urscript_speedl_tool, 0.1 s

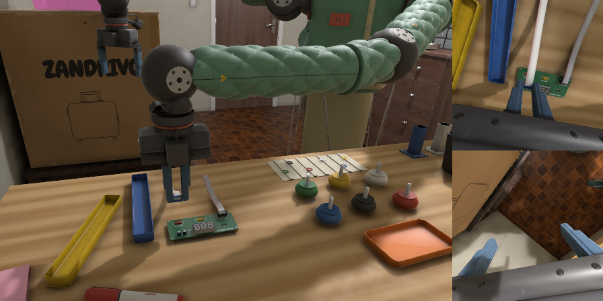R -316 187 993, 0 100 0, 95 0 -32, 110. L -81 303 484, 0 100 0, 96 0 26, 16. Camera 1216, 1 41 91, 100 -2 0

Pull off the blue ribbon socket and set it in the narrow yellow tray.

speedl(in_tool([0.000, 0.000, 0.000, 0.00, 0.00, 0.00]), a=5) # right
rq_move(0) # right
speedl(in_tool([0.006, -0.001, -0.048, 0.00, 0.00, 0.00]), a=5) # left
rq_move(255) # left
